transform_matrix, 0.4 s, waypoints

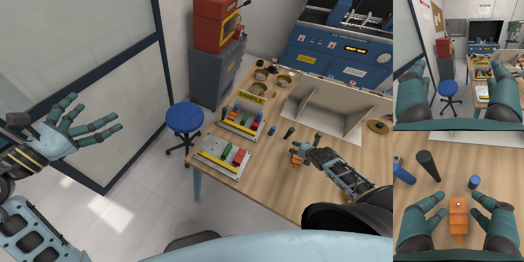R 382 -602 56, 52 -39 -76, -60 -80 0, 47, tips 19 -32 131, 19 31 131, -19 31 131, -19 -31 131. L 447 157 451, 73 -68 -7, -68 -73 -3, 112, tips 19 66 131, 19 -66 131, -19 -66 131, -19 66 131. Base. Camera 122 -19 749, 57 -14 -81, -24 -97 0
right matrix: 0.603 -0.603 0.522 0.382 -0.459 -0.797 -0.392 -0.602 0.653 -0.003 -0.757 0.056; gripper: 0.047; thumb: 0.019 -0.032 0.131; index: 0.019 0.031 0.131; middle: -0.019 0.031 0.131; ring: -0.019 -0.031 0.131
left matrix: 0.037 -0.680 0.732 0.447 -0.068 -0.733 -0.677 0.157 0.997 -0.025 -0.073 0.451; gripper: 0.112; thumb: 0.019 0.066 0.131; index: 0.019 -0.066 0.131; middle: -0.019 -0.066 0.131; ring: -0.019 0.066 0.131
base: 0.000 0.000 0.000

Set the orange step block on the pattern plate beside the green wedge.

right matrix: 0.603 -0.603 0.522 0.382 -0.459 -0.798 -0.391 -0.602 0.653 -0.004 -0.758 0.035; gripper: 0.035; thumb: 0.019 -0.023 0.129; index: 0.019 0.020 0.129; middle: -0.019 0.020 0.129; ring: -0.019 -0.020 0.129
left matrix: 0.037 -0.680 0.732 0.448 -0.069 -0.733 -0.677 0.157 0.997 -0.025 -0.074 0.451
